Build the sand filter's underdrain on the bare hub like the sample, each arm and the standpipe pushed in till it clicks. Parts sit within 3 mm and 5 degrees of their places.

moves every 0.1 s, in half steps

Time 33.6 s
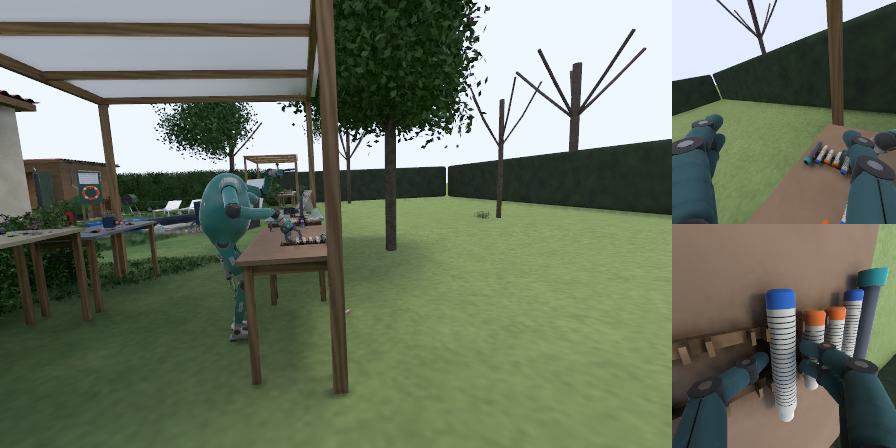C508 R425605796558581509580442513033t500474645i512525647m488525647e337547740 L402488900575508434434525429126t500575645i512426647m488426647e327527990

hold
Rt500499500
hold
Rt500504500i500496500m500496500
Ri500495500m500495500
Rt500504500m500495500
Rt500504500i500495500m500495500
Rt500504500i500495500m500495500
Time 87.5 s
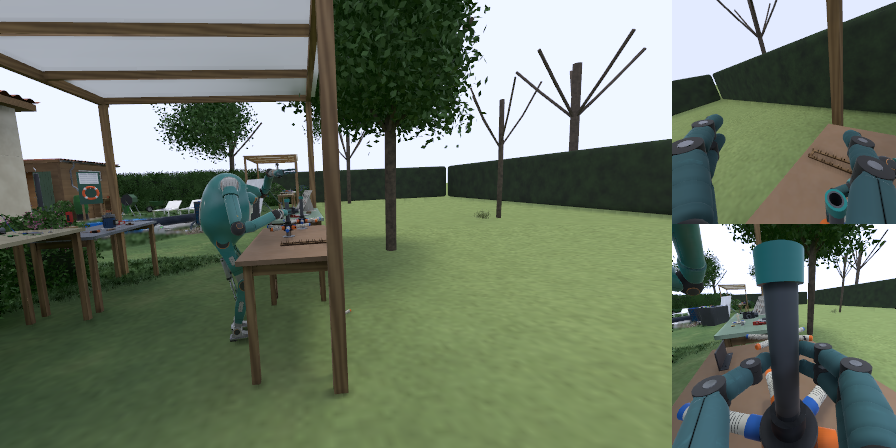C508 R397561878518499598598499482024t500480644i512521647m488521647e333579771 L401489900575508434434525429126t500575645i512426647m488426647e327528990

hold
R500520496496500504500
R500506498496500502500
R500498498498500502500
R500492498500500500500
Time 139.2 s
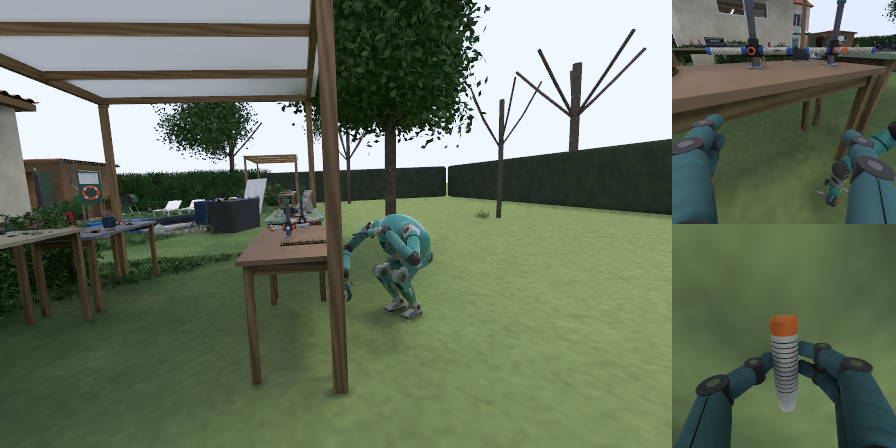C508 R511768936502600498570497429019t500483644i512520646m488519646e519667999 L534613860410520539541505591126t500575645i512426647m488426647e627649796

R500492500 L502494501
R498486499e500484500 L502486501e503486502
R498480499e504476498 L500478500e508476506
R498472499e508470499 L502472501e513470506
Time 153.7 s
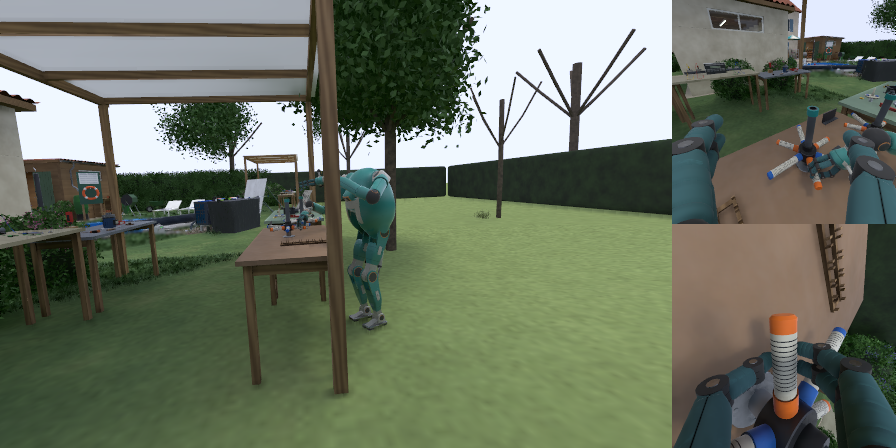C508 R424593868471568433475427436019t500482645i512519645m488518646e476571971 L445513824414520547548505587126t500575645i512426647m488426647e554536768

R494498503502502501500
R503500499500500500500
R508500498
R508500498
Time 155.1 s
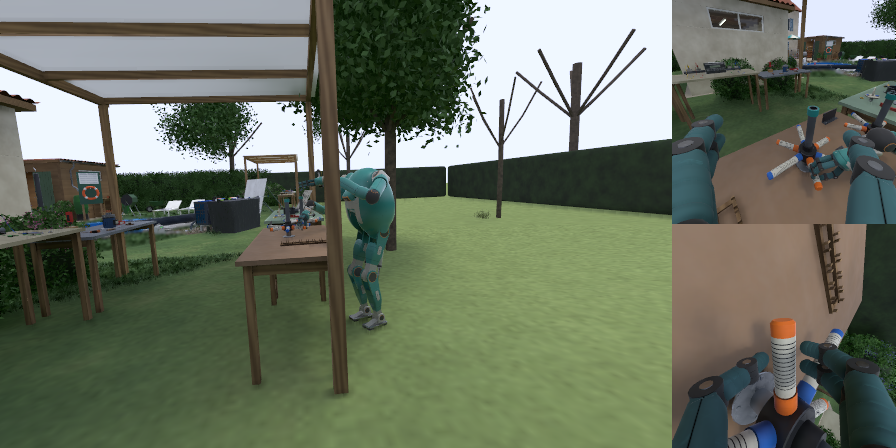C508 R427591869470568433475427437036t500473645i512527646m488526647e477571973 L445513825414520547549505587126t500575645i512426647m488426647e554536768

R508456537498500499500
R500440547496500500500
R493426552e492470542
R485418554
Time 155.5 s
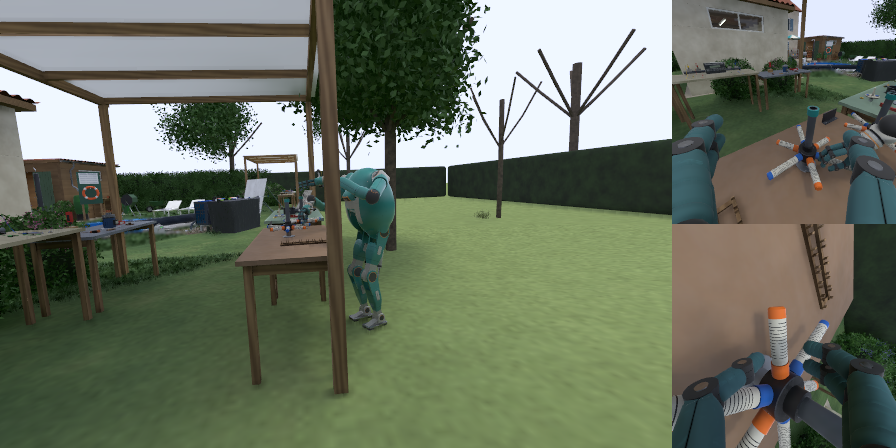C508 R427579879470567432475426438042t500470645i512529646m488529647e476566981 L445513825414520547549505587126t500575645i512426647m488426647e554536768

R483426548
R486436540503500499500
R490450533
R493464524
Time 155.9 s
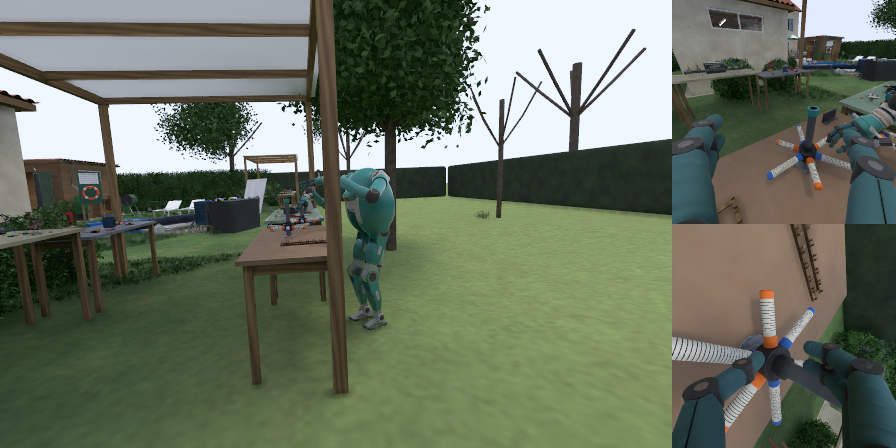C508 R424565888471568433475427437042t500470645i512529646m488529647e472558987 L445513825414520547549505587126t500575645i512426647m488426647e554536768

R496482511
R498494503
hold
R500500500
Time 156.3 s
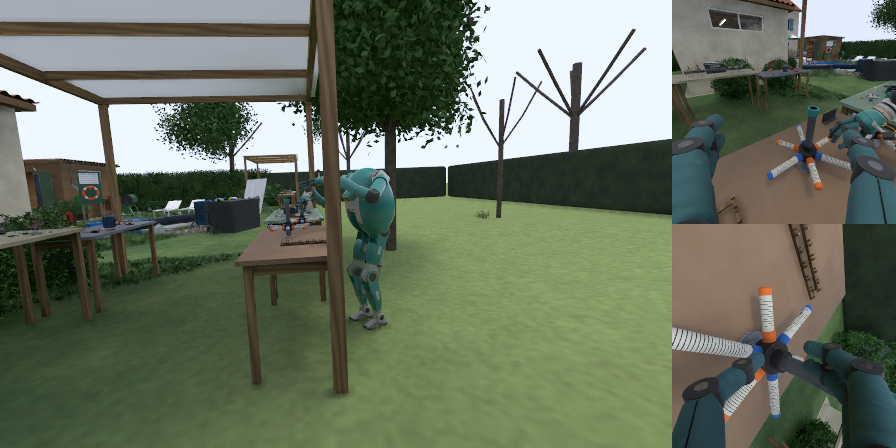C508 R424563890471568433475427437042t500470645i512529646m488529647e471557989 L445514825414520547549505587126t500575645i512426647m488426647e554536768

hold
hold
hold
hold
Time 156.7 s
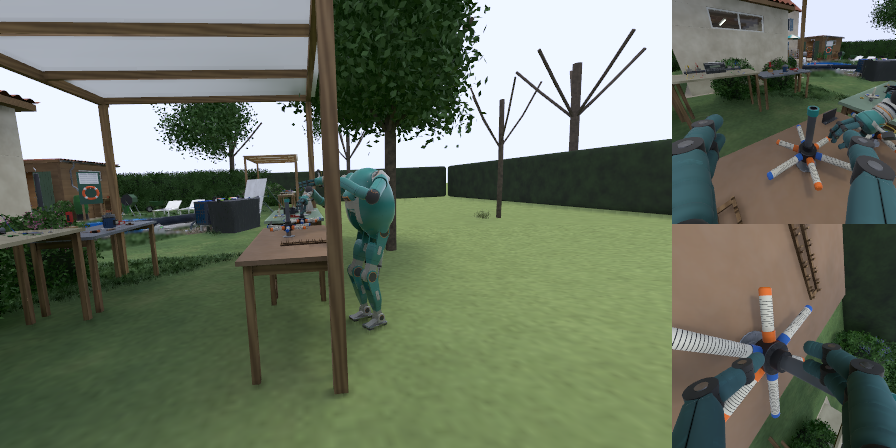C508 R424563890471568433475427437042t500470645i512529646m488529647e471557989 L445513825414520547549505587126t500575645i512426647m488426647e554536768

hold
hold
hold
hold
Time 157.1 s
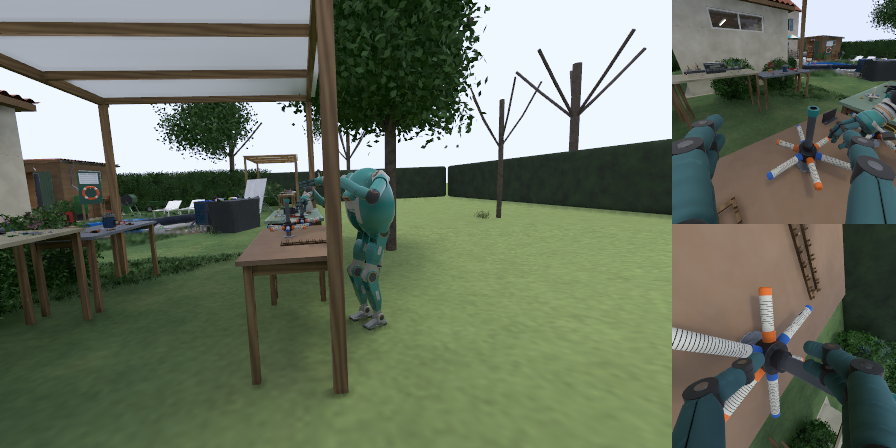C508 R424563890471568433475427437042t500470645i512529646m488529647e471557989 L445513825414520547549505587126t500575645i512426647m488426647e554536768

done
